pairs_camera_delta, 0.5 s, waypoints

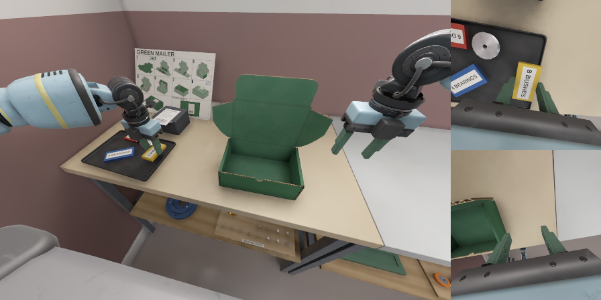R 322 2 384, 1 70 71, 98 14 -16, 62. L -262 -4 544, 1 71 71, 93 26 -26, 43. Base. Head 12 45. Camera 434, 0 -71 -71

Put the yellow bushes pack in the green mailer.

R: position x=+0 y=+0 z=+1 | L: position x=+36 y=-36 z=-50 rotation rx=+0.0 ry=-1.0 rz=-0.5 grip=-6 | base forward=+0 left=+0 turn_left=+0.0
